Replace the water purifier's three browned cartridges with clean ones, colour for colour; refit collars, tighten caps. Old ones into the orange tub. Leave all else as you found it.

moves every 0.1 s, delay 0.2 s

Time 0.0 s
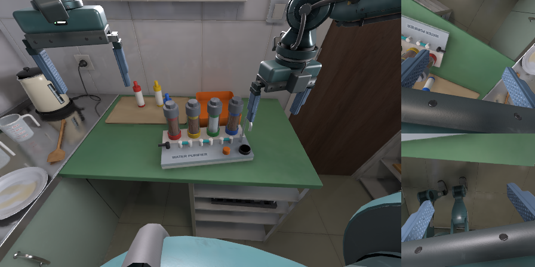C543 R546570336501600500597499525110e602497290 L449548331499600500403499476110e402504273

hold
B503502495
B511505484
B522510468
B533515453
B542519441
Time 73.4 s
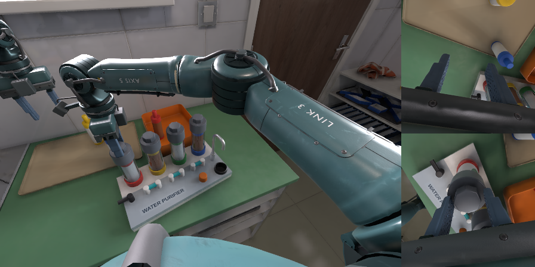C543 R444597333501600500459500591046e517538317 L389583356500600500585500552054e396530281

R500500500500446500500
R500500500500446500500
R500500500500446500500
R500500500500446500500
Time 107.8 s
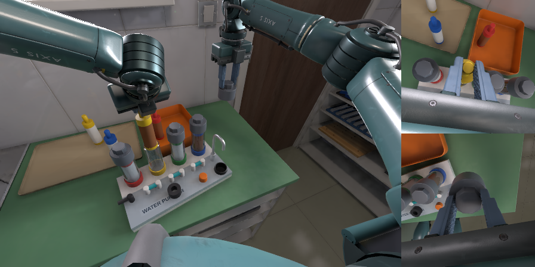C543 R524574384500600500589500546036e569532325 L462567345466575558587501550017e420499280

L495502532500531500500e469520497
L494518539500531500500e473529506
L498528542500531501500e481535513
L504532542500531501500e490538518
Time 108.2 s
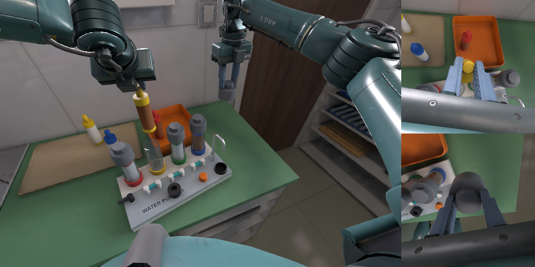C543 R524574384500600500589500546036e569532325 L461561356492575566599500513017e409500274

L512534540500530500500e499540522
L517534537500529500500e507542525
L522533535501529500500
L525531533501528500500e519558527
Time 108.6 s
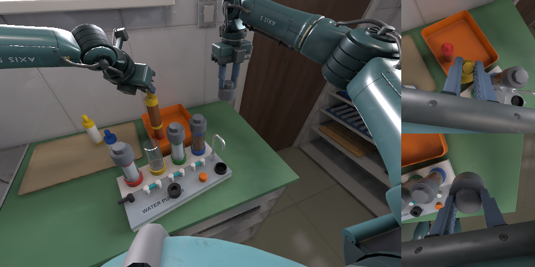C543 R524574384500600500589500546036e569532325 L464574373521575563595500468017e404515281

L524529528500525500500e527555525
L521525522499520500500e533542520
L515515512500512500500
L508507503500505500500
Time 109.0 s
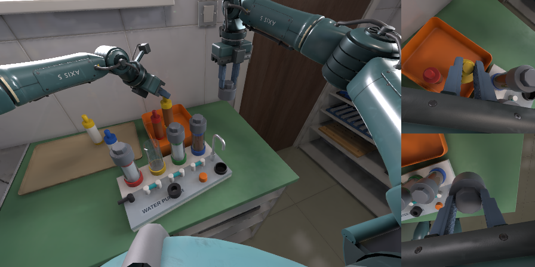C543 R524574384500600500589500546036e569532325 L473585387543574551576500435017e412537292

hold
hold
L501510500
L500522500
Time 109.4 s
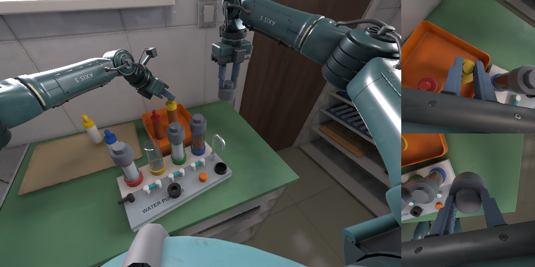C543 R524574384500600500589500546036e569532325 L476588389547574547571500429017e418543295

L500535500
L500539500
L501534499
L500523500
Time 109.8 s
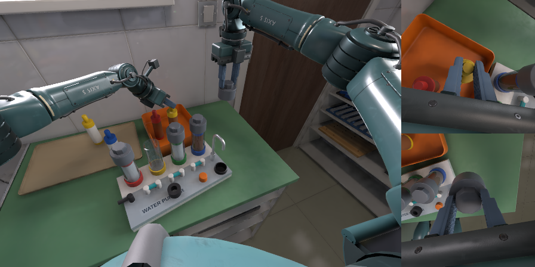C543 R524574384500600500589500546036e569532325 L476599389547574547571500429017e419548295

L499515500
L500510500
L500505500
L500503499
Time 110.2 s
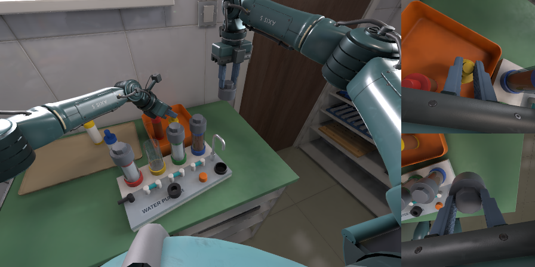C543 R524574384500600500589500546036e569532325 L476609389547574547571500429017e420554295

hold
hold
L499497500
hold
hold
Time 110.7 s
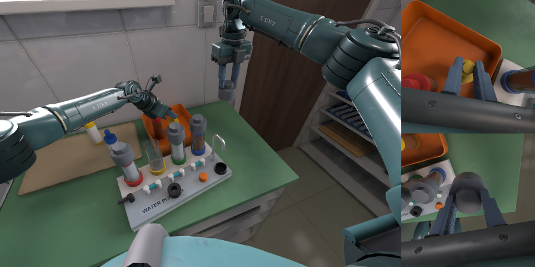C543 R524574384500600500589500546036e569532326 L476609389547574548571500429017e420555295

hold
L499496499
hold
hold
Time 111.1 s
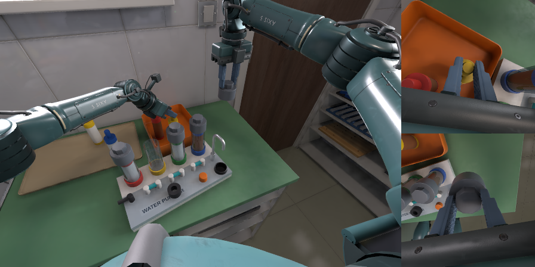C543 R524574384500600500589500546036e569532325 L476608389547574547571500429017e420554295

hold
hold
L501503501500500500519
hold
hold
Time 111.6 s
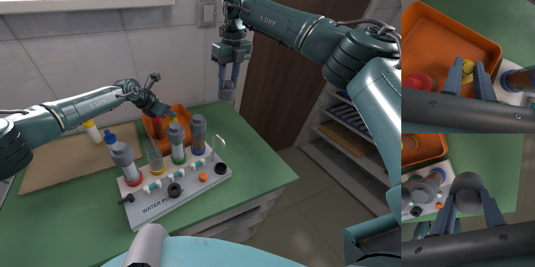C543 R524574384500600500589500546036e569532325 L476607389547574547571500429017e420554295

hold
hold
hold
L500496500500499500500
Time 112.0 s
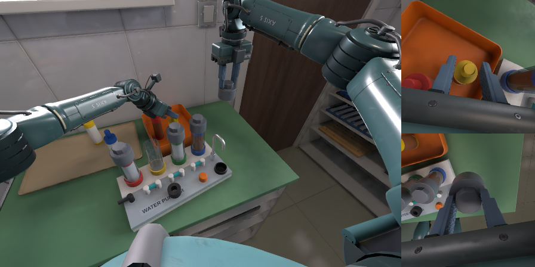C543 R524574384500600500589500546036e569532325 L476608389547574547571500429036e420554295

L501488500500498500500
L492478500500491500500
L475472499500481500500
L459475497501474500500
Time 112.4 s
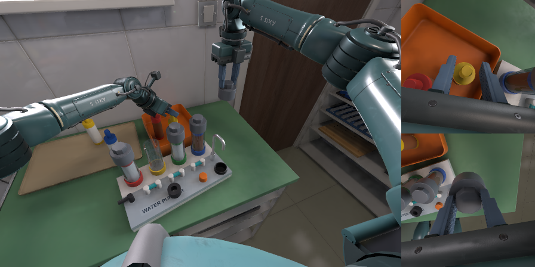C543 R524574384500600500589500546036e569532325 L476605389546575549573500432036e420553295

L450486495500473499500
L446496495500475499500
L445502496500477500500
L446505496499478500500
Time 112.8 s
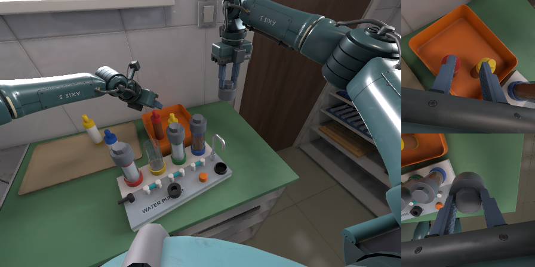C543 R524574384500600500589500546036e569532325 L458596388525574562593500462036e409539291

L446506495499478499500
L445505495500478499500e487493490
L444505495500478500500
L445505495500479500500
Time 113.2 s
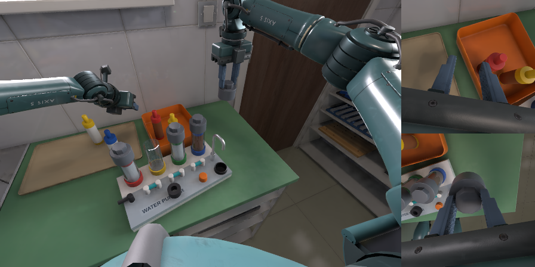C543 R524574384500600500589500546036e569532325 L434598386504574567600500494036e401535285

L446506495500479500500
L445506494500478500500
L445506494500478500500
L450505495499481500500e498503498
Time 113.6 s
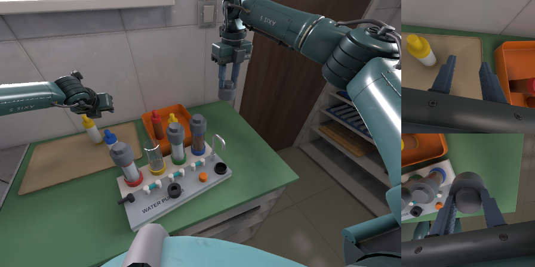C543 R524574384500600500589500546036e569532325 L410601384483574565597500526036e396535282

L460504496499484501500e502501501
L474502498500489501500
L489502499
hold
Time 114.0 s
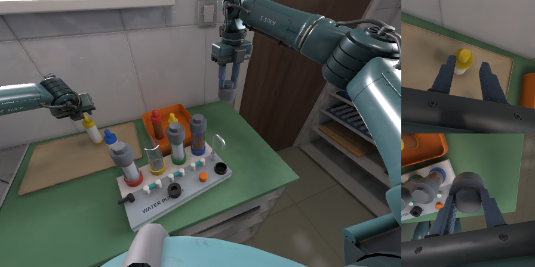C543 R524574384500600500589500546036e569532325 L390603383466574558586500551036e395536281

hold
hold
L500505506
L498511512
L496515513
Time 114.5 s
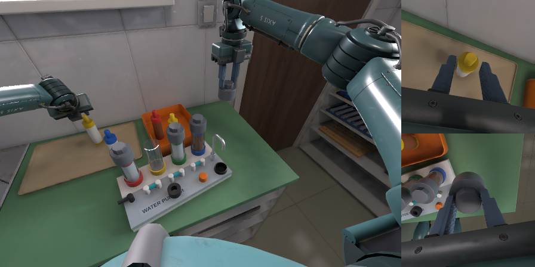C543 R524574384500600500589500546036e569532325 L389603382465574557585500552036e395537281

L495514511
L496509506
hold
hold
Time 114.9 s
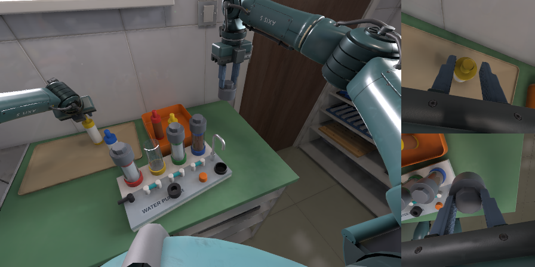C543 R524574384500600500589500546036e569532325 L387608387465574557585500552036e400542285

L500500500500500500464
L500500500
hold
hold
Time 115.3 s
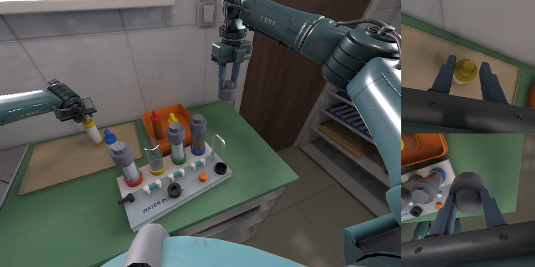C543 R524574384500600500589500546036e569532325 L387609388465574557585500552033e400543286

hold
hold
L500497500
L500486500
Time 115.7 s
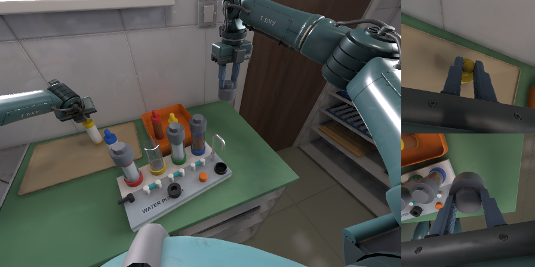C543 R524574384500600500589500546036e569532325 L387609388465574557585500552017e400543286

L501471500
L503457500
L505449499
L509447498
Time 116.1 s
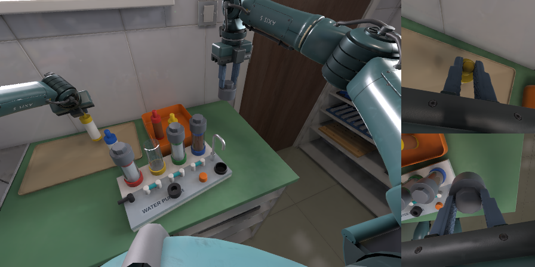C543 R524574384500600500589500546036e569532325 L387601388465574557585500552017e399540285

L514449496
L522453494
L531459492e505472494
L541470490
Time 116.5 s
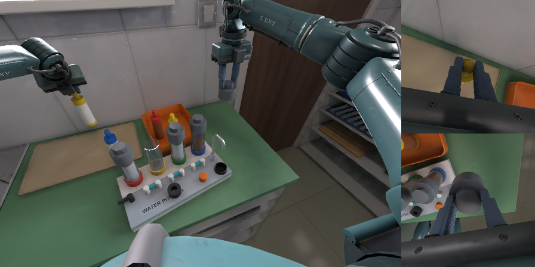C543 R524574384500600500589500546036e569532325 L392579387465574557585500552017e398529282

L547481488
L550491485
L550495483500500499500
L550497480
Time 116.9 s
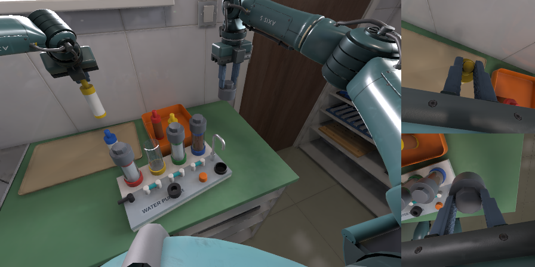C543 R524574384500600500589500546036e569532325 L410567382465574557585501552017e401519281

L549498476
L547498473e512485500
L545498471e513484499
L542498468e512485499
